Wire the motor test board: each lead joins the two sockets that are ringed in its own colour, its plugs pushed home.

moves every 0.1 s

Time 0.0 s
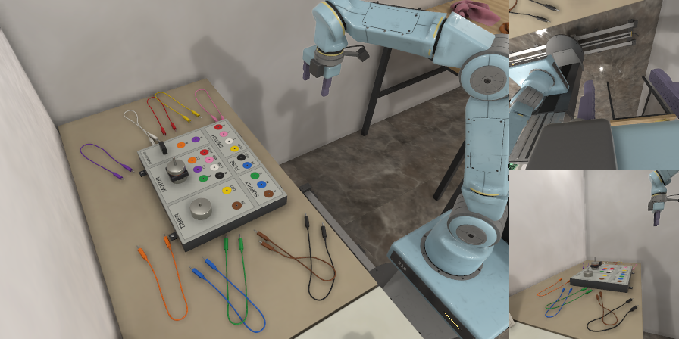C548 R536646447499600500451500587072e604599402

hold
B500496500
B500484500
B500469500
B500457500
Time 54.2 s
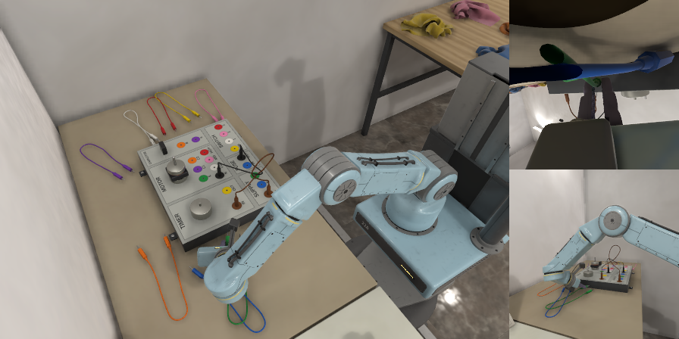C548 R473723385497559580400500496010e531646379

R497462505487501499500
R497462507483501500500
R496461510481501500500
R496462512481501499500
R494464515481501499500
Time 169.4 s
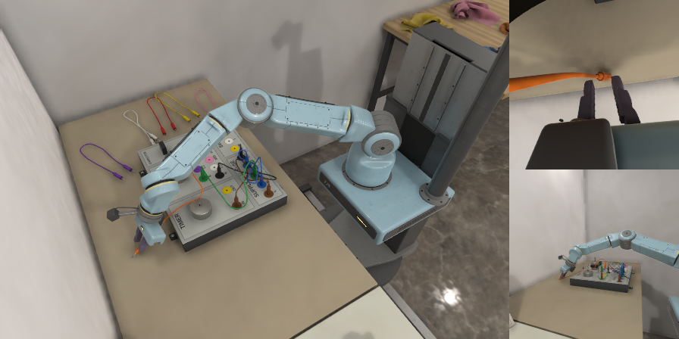C548 R408725387455584470555500417024e490665456

R500499500
R502492502
R505485505
R505484506
R504488504
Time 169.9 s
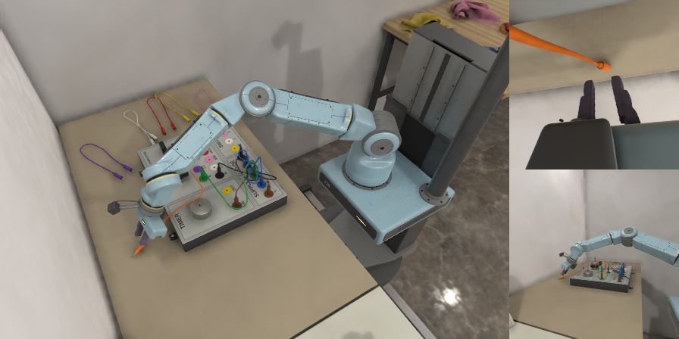C548 R410720389455584470555500417024e491661458

R502493502
hold
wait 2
R500500500
hold
hold
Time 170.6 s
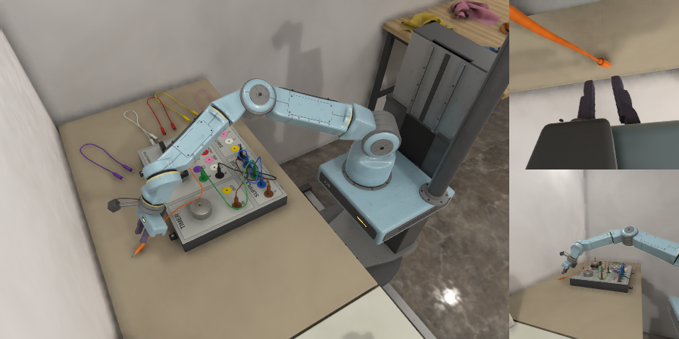C548 R410719390455584470555500417024e492659459

R499502499499502501512
R498505497498505503500
R497508496497508505500
R496510496496509507500
R497511497496509507500e502496493
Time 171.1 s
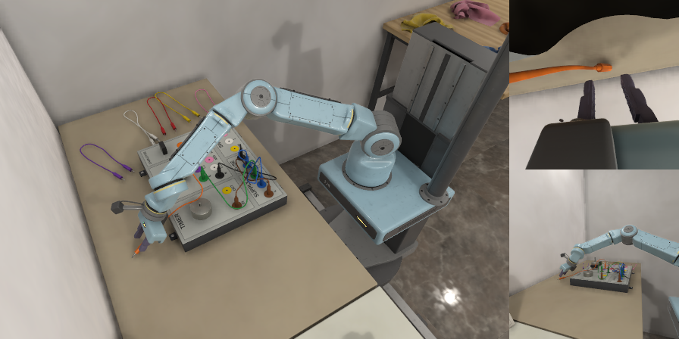C548 R408723388445579472545500411036e492658457

R498511498497509507500e502496491
R499510499497508506500
R500509499498506504500
R500507500499503502500
R499504501
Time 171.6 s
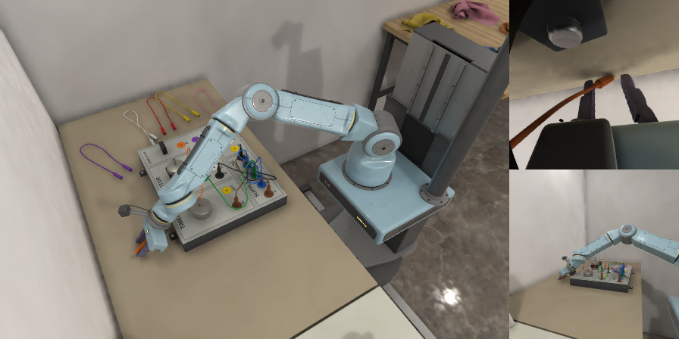C548 R408727388436573476535500406036e493656453

hold
R500501500
R500500500500500500464
hold
hold
hold
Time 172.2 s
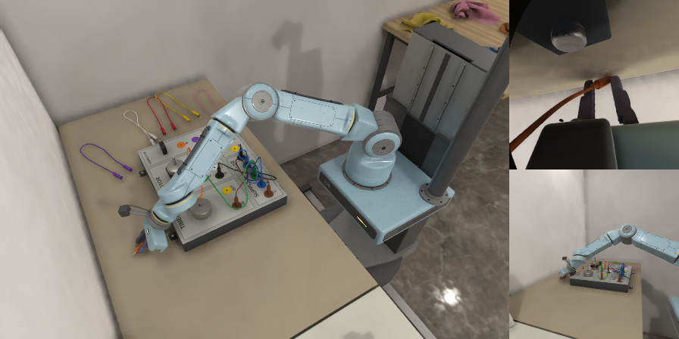C548 R408727388436573476535500406017e493657453

hold
hold
hold
hold
R500496500
R500489500
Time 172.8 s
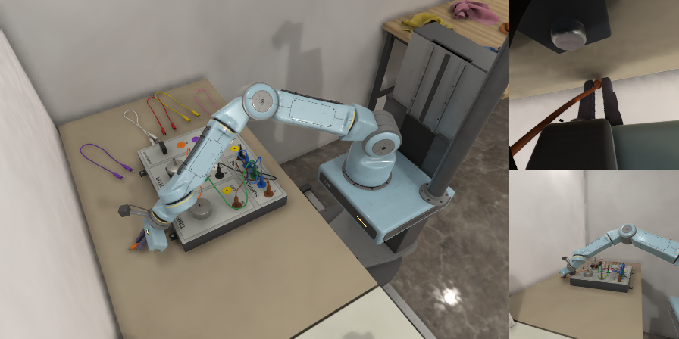C548 R408727388436573476535500406011e493656453

R501478500501503498500
R501469501502507496500
R502464502502511493500
R502461504502514491500
R503462504502515490500
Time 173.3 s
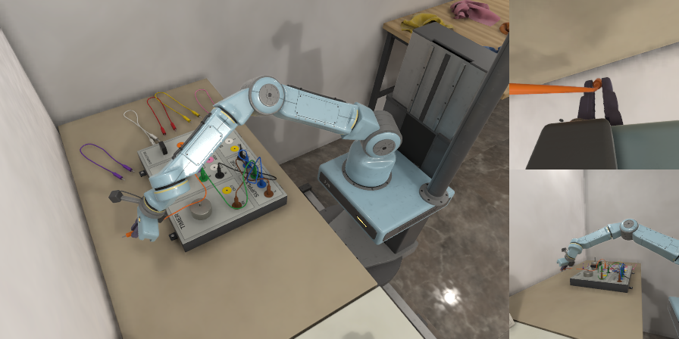C548 R409710389441579487521499402011e497649449

R503462505502516490500
R504465510502516489500
R505468514501515489500
R507472519499515489500
R508477524499515490500
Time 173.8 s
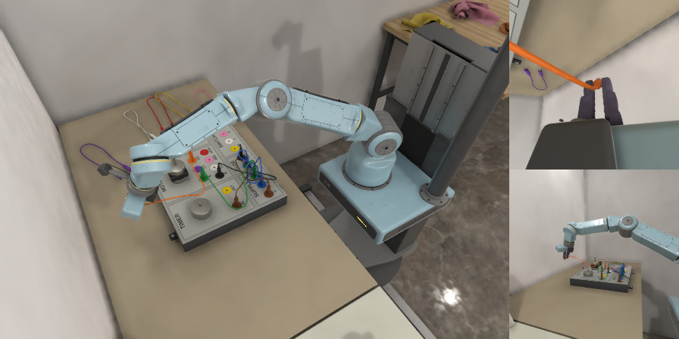C548 R412692395457590502492499400011e500646441

R508482528499515490500
R508486529498516489500
R508489530498516490500
R508491532497515490500
R508493532496515490500
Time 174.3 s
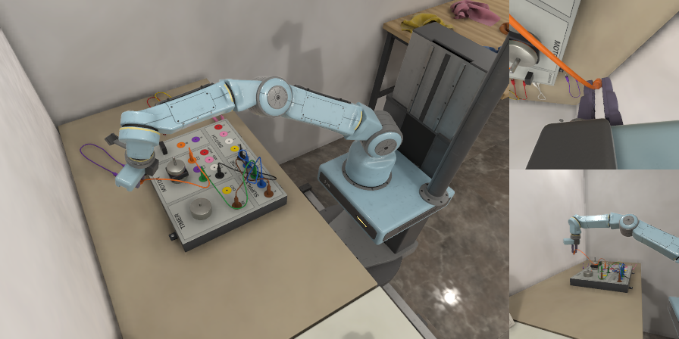C548 R416684410476597508464499407011e500645444

R508494533496515490500e496502517
R509495532495515491500
R508497533495515491500
R508498533494515491500
R508499532494515492500
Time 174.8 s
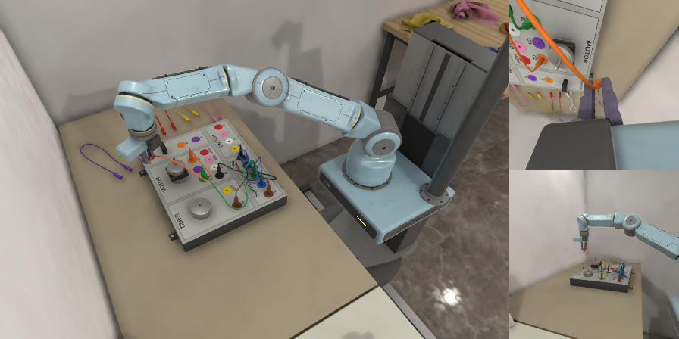C548 R421682428495600502439499421011e499645454

R508498534493515492500
R508499534492515492500
R508501534492515493500
R508501534492515494500
R508502535491515494500
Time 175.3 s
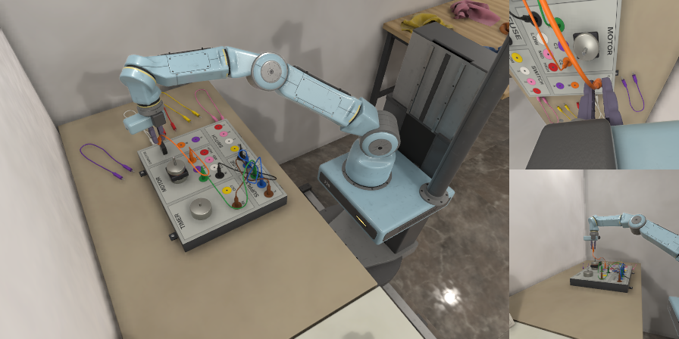C548 R425682447507599487419498442011e500643470

R508504534491515494500
R509505534491515495500
R509508535491515496500
R508512533490515496500
R507517529490515497500
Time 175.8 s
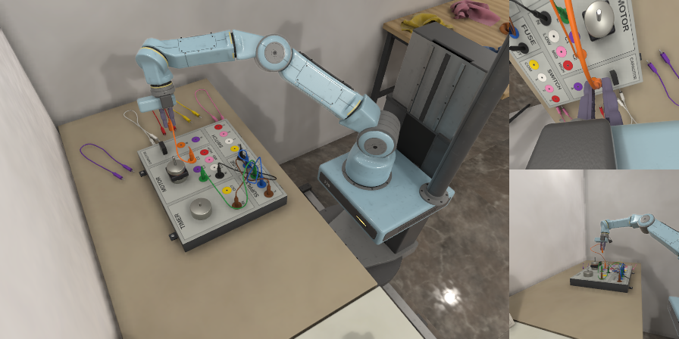C548 R429686465510594467406499467011e505641489

R505524523490514498500e511507538
R504529518489515498500
R502533514489515498500
R502532511490514499500
R502527507492512500500
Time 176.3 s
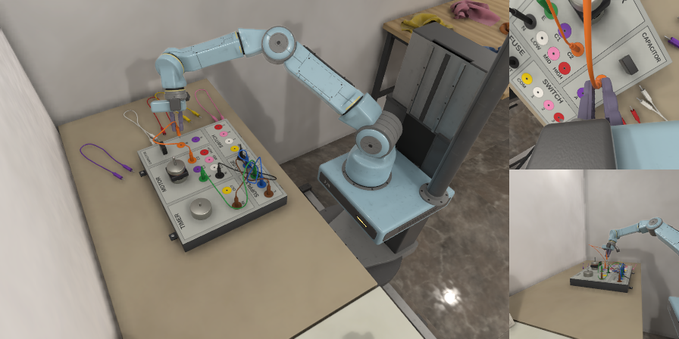C548 R431701475502586448400499494011e510646507

R501519504494509500500
R500510501
R500505500
R500502499500500500500
hold
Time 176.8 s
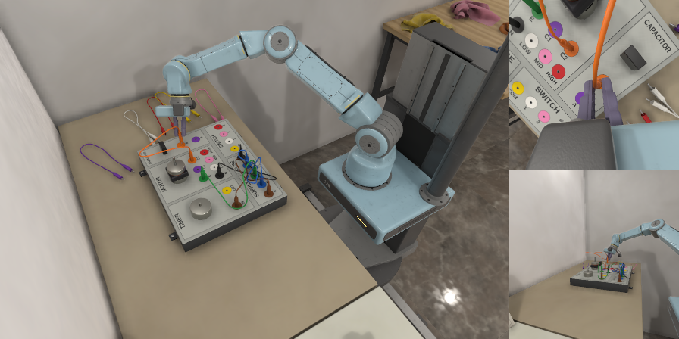C548 R431707476498583444400499502011e512648512

hold
hold
hold
hold
hold
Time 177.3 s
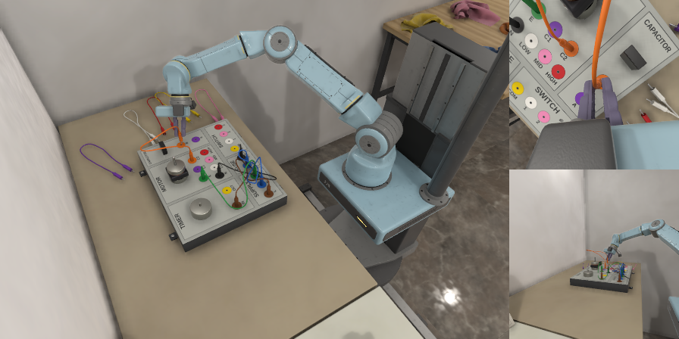C548 R431707476498583444400499502011e512648512

hold
hold
hold
hold
hold
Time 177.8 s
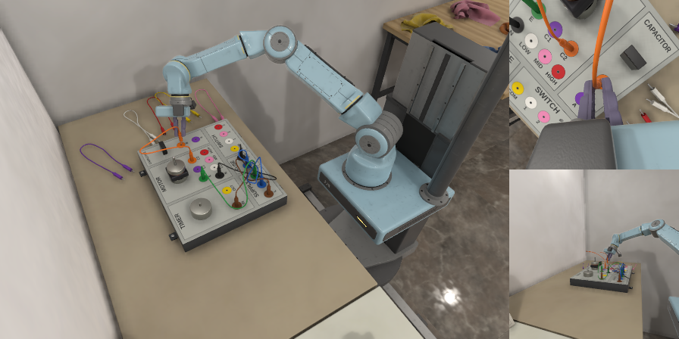C548 R431707476498583444400499502011e512648512

hold
R497501502500500501500
R495503503
R497504502
R499503500
R500503500
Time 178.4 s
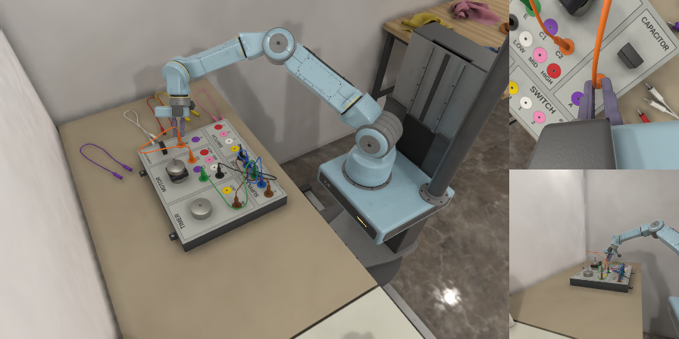C548 R430708476497583444400498502011e511650512

R500505500
R500506500
R500507500
hold
hold
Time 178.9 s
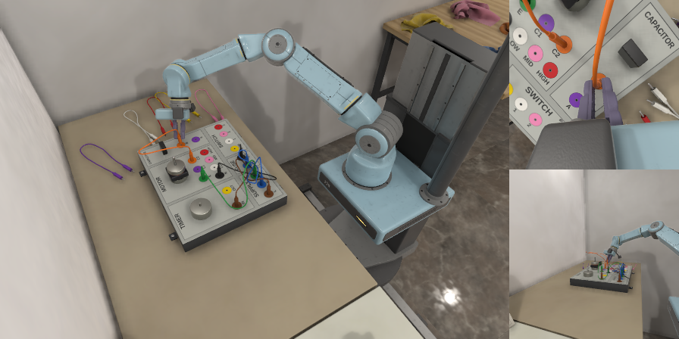C548 R430711477497583444400498502011e510651512

hold
hold
hold
R500502499
R500508500
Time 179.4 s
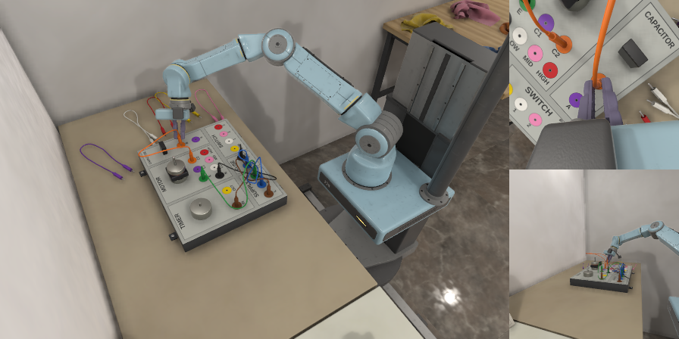C548 R430711477497583444400498502011e510651512

R500513501
R500513501
R500510501
R500507500
R500504500
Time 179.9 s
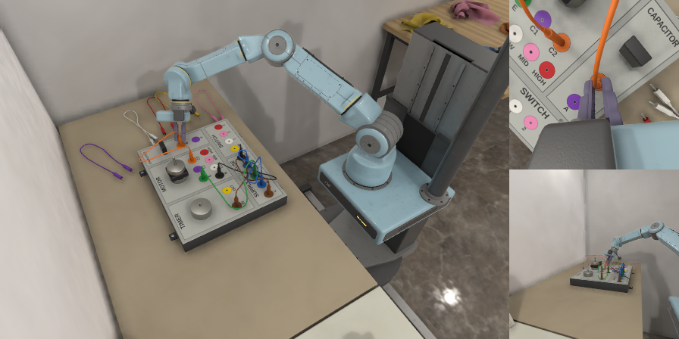C548 R430713477497582443400497502011e510652513

R500503500
hold
hold
hold
hold
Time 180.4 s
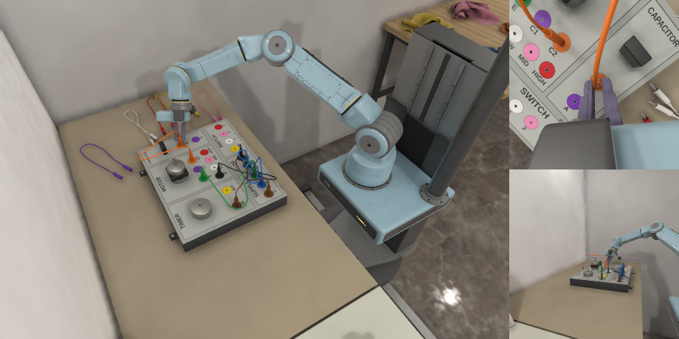C548 R430713477497582443400498502011e510652513

R500503500500500500510
R500503500500500500509
hold
hold
hold
hold
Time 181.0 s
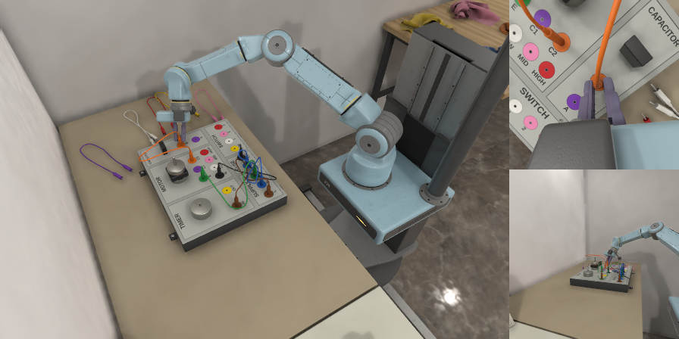C548 R430714477497582443400498502017e510652513

hold
hold
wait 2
R501493504
R502485507
R504471511503501500500
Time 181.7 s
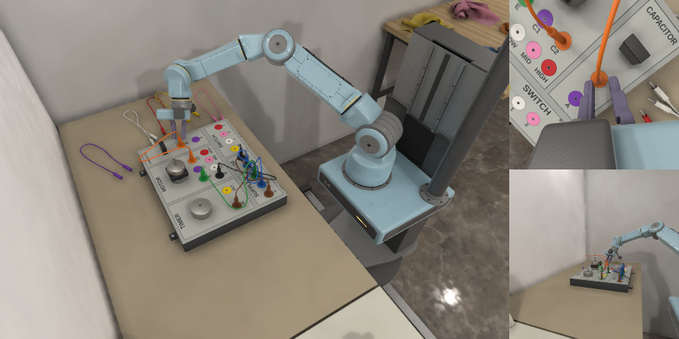C548 R430711478497582443400497502020e511651513

R505461513505501500500
R505454509508500500500
R506455501510500499500
R512465483511500499500
R519477470511500500500
